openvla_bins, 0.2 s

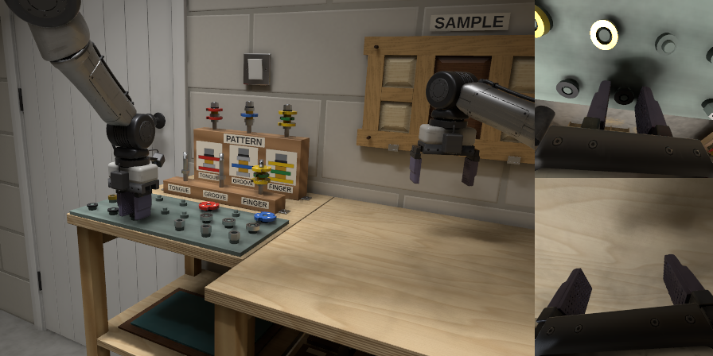R 352 -2 880, -3 97 24, 100 5 -7, 94. L -284 70 933, -3 97 24, 88 14 -45, 35. Base. Camera 325, 3 -97 -24

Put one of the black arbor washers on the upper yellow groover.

128 128 128 128 128 128 255 129 128 128 128 128 128 78 128 128 128
